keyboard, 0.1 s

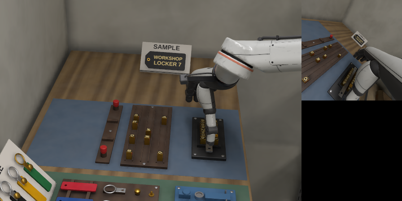R 152 728 1130, -2 100 6, -18 -6 98, 136, tips 21 -29 167, 30 162 168, 6 163 170, -17 163 164, -40 160 137. Base. Camera 799, 1 51 86, 100 -3 0

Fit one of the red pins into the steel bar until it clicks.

> thumb 0 1 0 index 0 -1 1 middle 0 -2 0
